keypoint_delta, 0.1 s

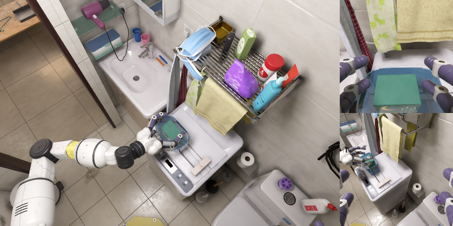R 344 727 -78, -5 59 81, 100 -3 8, 202, tips 29 -117 235, 29 116 235, -29 116 235, -29 -116 235. L 21 1141 435, 69 38 61, 65 5 -76, 122, tips 29 74 235, 29 -74 235, -29 -74 234, -29 74 234. Camera 2219, 1 91 42, 100 -1 0

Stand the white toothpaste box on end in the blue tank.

R500500500 L497483497502500497496500503t500500500i500499500m500500500r500500500
